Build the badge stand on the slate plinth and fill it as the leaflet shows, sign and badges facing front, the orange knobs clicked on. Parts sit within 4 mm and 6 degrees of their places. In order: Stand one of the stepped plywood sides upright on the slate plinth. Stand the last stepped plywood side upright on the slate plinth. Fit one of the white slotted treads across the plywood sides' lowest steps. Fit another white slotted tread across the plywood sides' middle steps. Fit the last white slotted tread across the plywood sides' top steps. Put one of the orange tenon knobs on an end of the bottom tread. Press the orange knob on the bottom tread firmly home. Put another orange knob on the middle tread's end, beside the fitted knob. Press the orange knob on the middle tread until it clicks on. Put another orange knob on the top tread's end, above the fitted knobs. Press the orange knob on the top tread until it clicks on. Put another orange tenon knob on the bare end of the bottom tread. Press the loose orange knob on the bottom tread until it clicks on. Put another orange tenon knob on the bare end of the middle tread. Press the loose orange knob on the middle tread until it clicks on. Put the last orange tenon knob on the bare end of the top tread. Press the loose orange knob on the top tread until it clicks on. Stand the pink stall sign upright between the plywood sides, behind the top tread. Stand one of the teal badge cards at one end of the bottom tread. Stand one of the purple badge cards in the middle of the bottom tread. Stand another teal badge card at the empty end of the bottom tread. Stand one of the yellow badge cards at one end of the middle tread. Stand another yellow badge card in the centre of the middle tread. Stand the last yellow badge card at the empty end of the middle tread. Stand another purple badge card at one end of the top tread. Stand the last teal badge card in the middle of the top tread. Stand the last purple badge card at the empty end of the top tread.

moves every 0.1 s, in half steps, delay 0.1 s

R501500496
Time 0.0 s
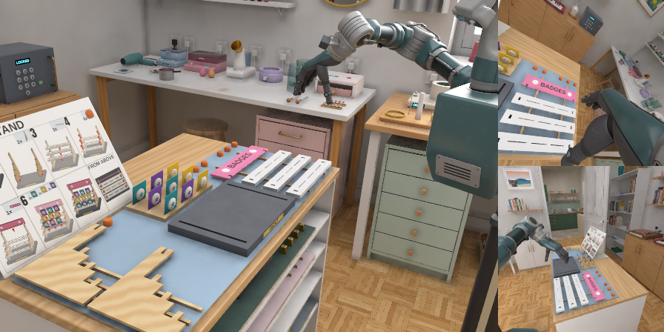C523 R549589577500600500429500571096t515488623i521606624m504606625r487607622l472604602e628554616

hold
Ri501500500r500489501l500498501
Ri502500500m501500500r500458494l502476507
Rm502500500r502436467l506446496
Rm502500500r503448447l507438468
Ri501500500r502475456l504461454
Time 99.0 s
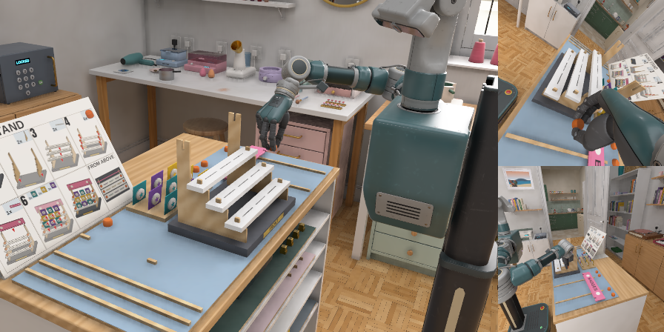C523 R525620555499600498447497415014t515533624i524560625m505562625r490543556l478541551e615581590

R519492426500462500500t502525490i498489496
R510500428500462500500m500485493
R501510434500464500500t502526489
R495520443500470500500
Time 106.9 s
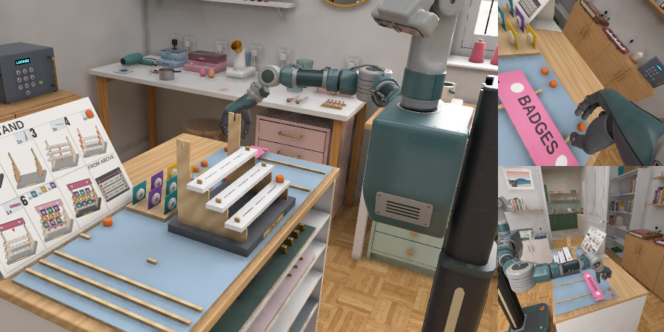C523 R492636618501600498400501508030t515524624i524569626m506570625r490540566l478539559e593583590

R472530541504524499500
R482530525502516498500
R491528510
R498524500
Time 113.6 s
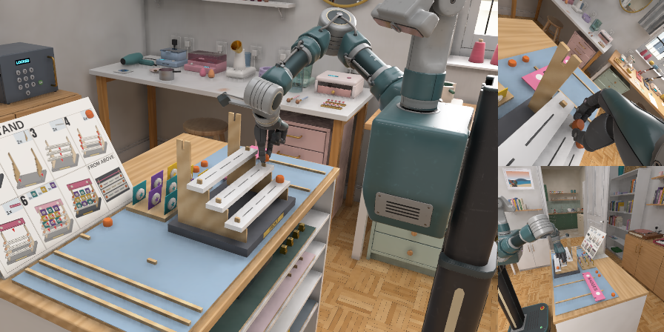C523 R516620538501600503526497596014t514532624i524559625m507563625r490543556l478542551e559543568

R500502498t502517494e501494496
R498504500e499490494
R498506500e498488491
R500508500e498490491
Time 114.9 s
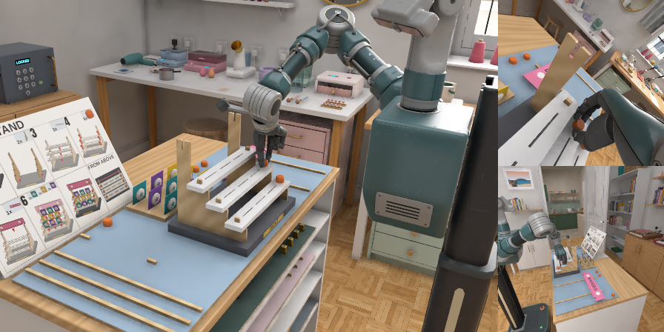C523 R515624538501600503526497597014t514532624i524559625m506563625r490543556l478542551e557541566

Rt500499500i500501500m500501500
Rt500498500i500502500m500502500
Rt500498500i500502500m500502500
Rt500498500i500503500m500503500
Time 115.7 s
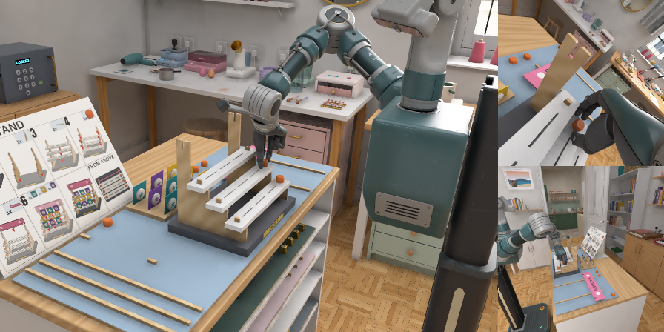C523 R515624538501600503526497597030t514524624i524569625m506570625r490541561l478540554e557541566

R503494497r500500502
R503484497r500500502l500500502
R502476500
R505474507r500500502
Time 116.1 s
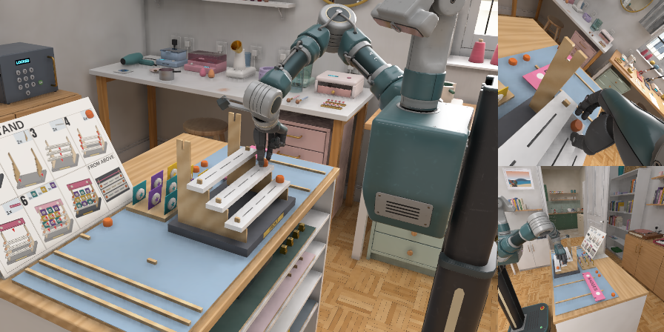C523 R515621538501600503526497597031t514524624i524570625m506570625r490541563l478539557e559540566

R509480516r500500502l501500502
R511490523
R510500521r500499501
R506506510r500499501
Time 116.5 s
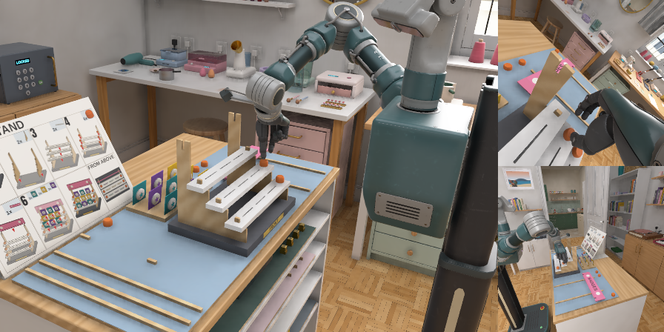C523 R517619543501600503526497597031t514524624i524570625m506570625r490541565l479539559e564539569

R502510500
R501512496
R501512496
R501514496
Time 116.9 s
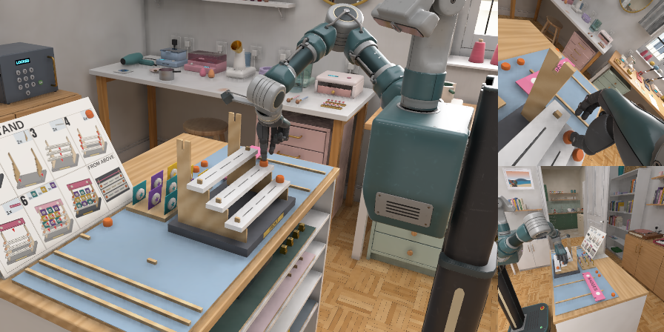C523 R517620543501600503526497597030t515525624i524570625m506570625r490540566l479539559e563540570

R500514498t500499501
Rt501498501
Rt501497501
Rt502497501
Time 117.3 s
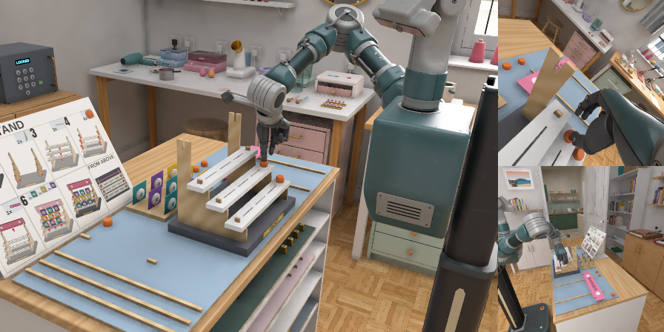C523 R517621543500600503526498597029t514525624i524570625m506570625r490540566l479539559e563541570

Rt502497502
Rt502497502
R502508498t502496502
R502498498
R501490496t502497501
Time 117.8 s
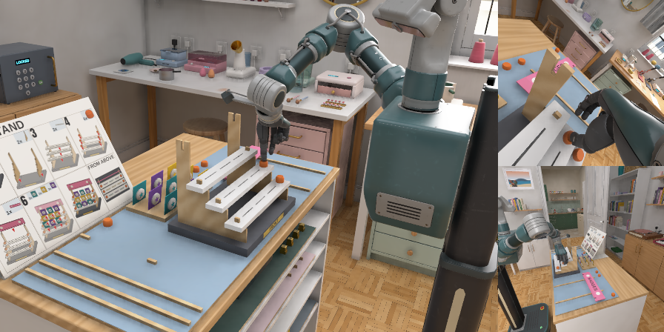C523 R517620544501600502526498597032t515522625i524570625m506570625r490540566l479539559e564541570

R501482496t502499500
R504476501t500502499
R509476512t499502499e523486505
R515484532500498500500t499502499
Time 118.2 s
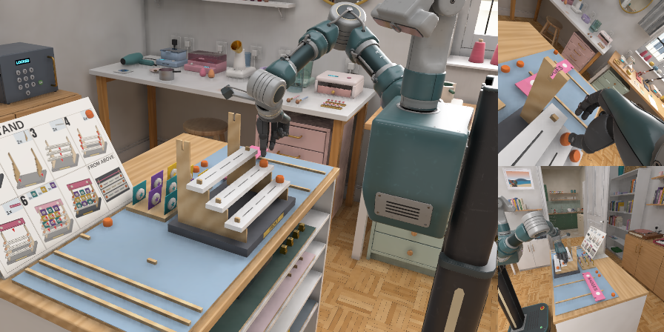C523 R518616545501600503526497597032t516523625i524570625m506570625r490540566l479539559e566538570

R518494554
R514502575500498500500
R504512589498498500500
R489518594
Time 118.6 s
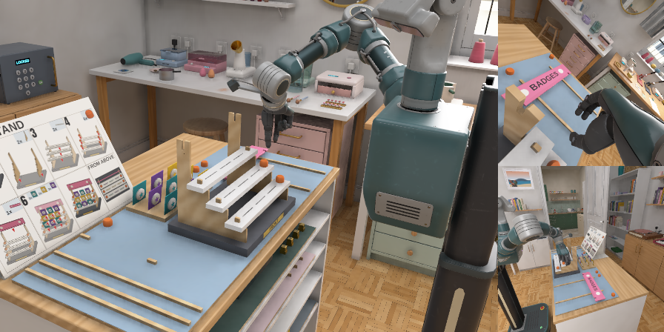C523 R520616561501600502524498597031t515524624i524570625m506570625r490540566l479539559e578542578

R477524593500498500500e526526520
R467526591e513522513
R465524590502498502500e505528513
R464526592e502542519
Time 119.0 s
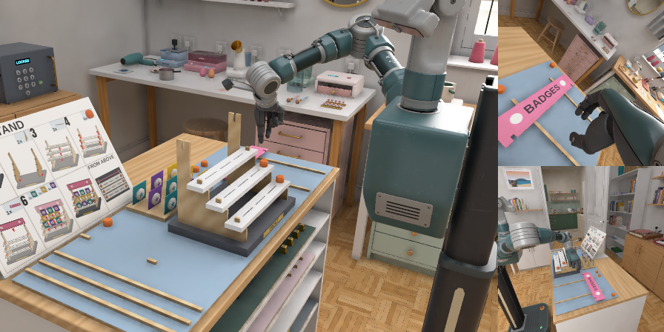C523 R514622581501600501523499597031t515524624i524570625m506570625r490540566l479539559e582548581

R466528593e501558523
R468528593500500502500e496554518
R466528593500498502500e488540509
R465528590e479532503
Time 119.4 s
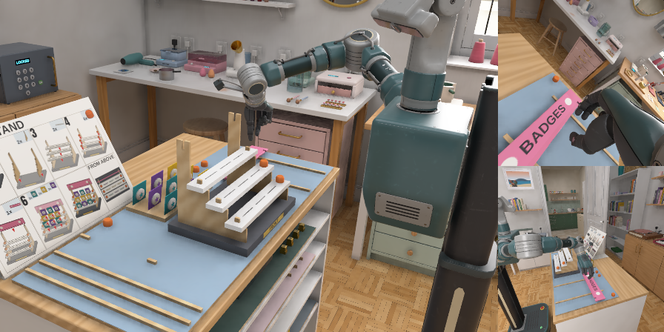C523 R506628602501600500523500597031t515524624i524570625m506570625r490540566l479539559e581558585

R463528590e470544503
R461528590500498502500
R463530590
R462528584
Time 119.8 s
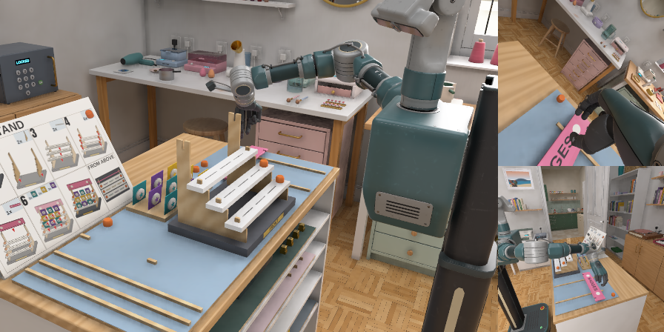C523 R498635622501600498522501598031t515524624i524570625m506570625r490540566l479539559e574566585

R466526574
R475524556
R482526533
R491526514
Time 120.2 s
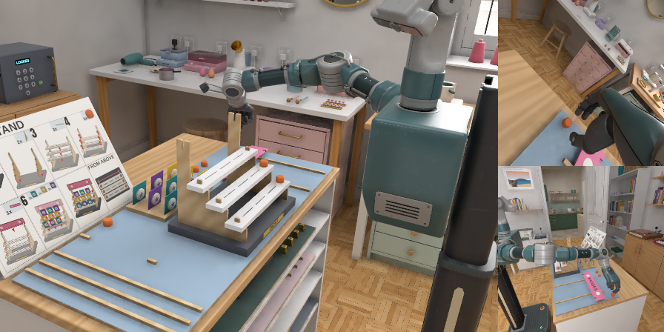C523 R493641636501600499521501598031t515524624i524570625m506570625r490540566l479539559e565573582

R495524503
R498516498
hold
hold
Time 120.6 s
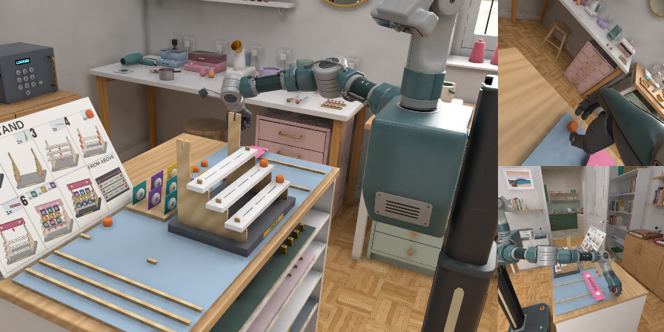C523 R492645637500600499521501598031t515524624i524570625m506570625r490540566l479539559e563576581

hold
hold
R501502496
R501508496
R503516497
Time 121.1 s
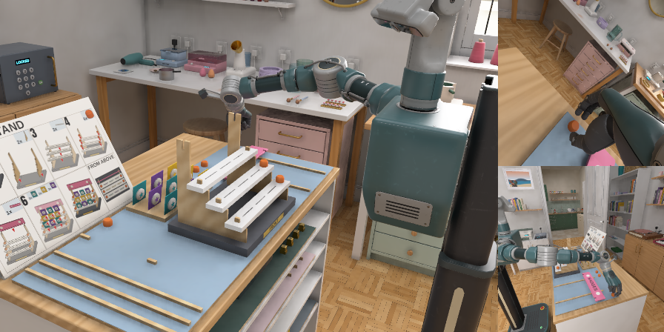C523 R492646636500600499521501598031t515524624i524570625m506570625r490540566l479539559e563576581

R503520497
R503518497
R500512498
hold
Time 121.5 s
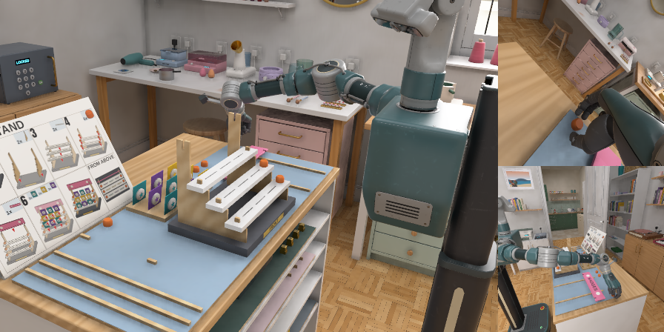C523 R492650637500600499521501598031t515524624i524570625m506570625r490540566l479539559e562578581

hold
Rt500503500i500498500m500497500
Rt500508500i500492500m500491500
Rt500503499i500498500m500498499
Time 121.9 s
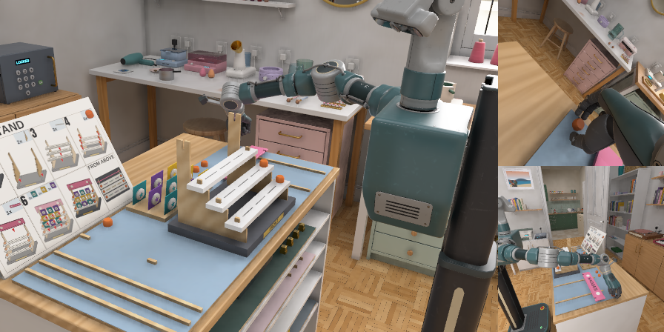C523 R492650637500600499521501598025t515527624i524567625m506567626r490540566l479539559e562578581

Rt501515496i499493498m500493497r500500498l500500499
Rt499503500i500497500m500496500r500500501l500500501
Rt499496501m500502501r500500501
Rt500505499i500499500m500497499r500500501l501500500
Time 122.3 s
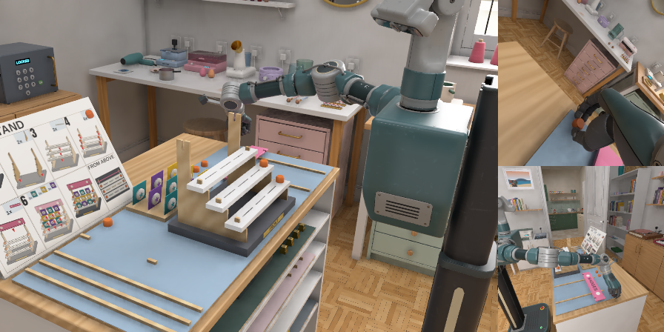C523 R492650637500600499521501598018t515530624i524563625m506564626r490540566l479539560e562578581

Rt502521492i498492497m500492496r500500497l500500497
Rt504536484i497484494m499482492l501500497
Ri497482493m499481492r500500497
Rt503531486r500500497l501501498
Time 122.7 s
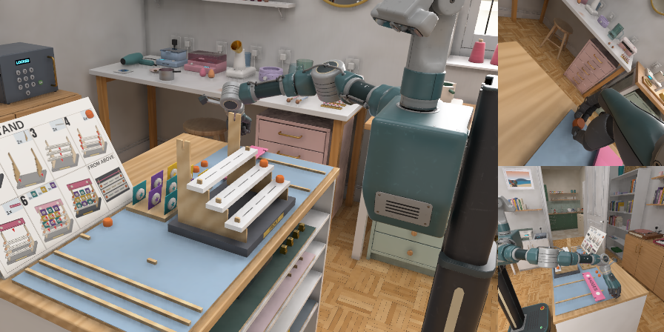C523 R492650637500600499521501598013t516534623i523562625m504563625r490540563l479539557e562578581

Rl500500498
Rm501483492r500500497l500500498
Rt502532485m501484492r500500497l500500498
hold
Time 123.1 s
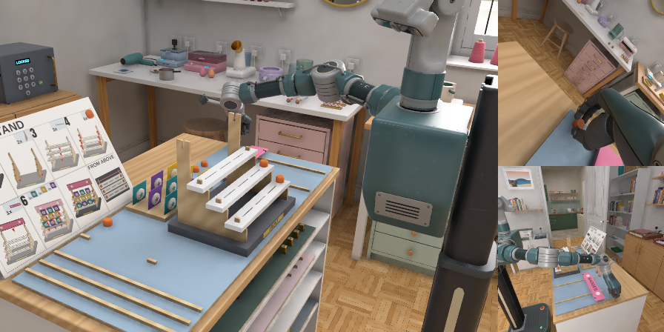C523 R492650637500600499521501598013t516533623i523561625m504562625r490540560l479540554e562578581

R503496497t501530486i499485494m501485493r500501497l500501498
R503488497
R501478494500498500500t501529487l500501498
R504468484t501528488i497487495r500501498e508478502
